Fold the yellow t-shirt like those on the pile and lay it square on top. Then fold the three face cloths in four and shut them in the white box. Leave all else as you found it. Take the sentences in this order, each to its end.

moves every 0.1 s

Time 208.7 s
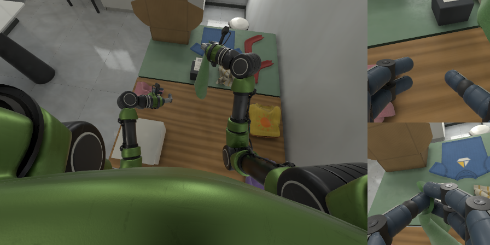C570 R532620380495550587598518495000t500494645i512503646m488505647e556652266 L477672354532562572589507455034t500527646i512475647m488475647e450656238

hold
hold
hold
hold
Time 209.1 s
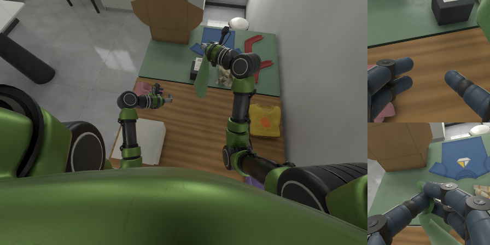C570 R532620380495550587598518495000t500494645i512503646m488505647e556652266 L477672354532562572589507455034t500527646i512475647m488475647e450656238

hold
hold
R501499499500501501500 L501499499
R501498499500502502500 L503498499500500499500
R501498499500503505500 L505498499500500498500
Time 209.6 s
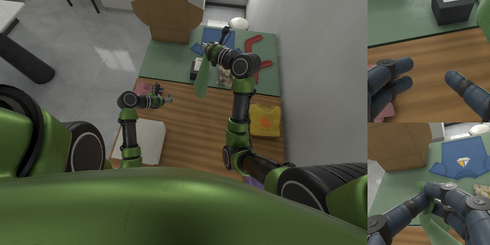C570 R532620380496550587598519494000t500494645i512503646m488505647e556652266 L477672354532562572589506455034t500527646i512475647m488475647e450656238

R501497499500503507500 L507497500500500497500
R502497500499504510500 L510496500500500495500
R503497500499506512500 L512495500500500494500
R503497500499507513500 L513495499499500493500
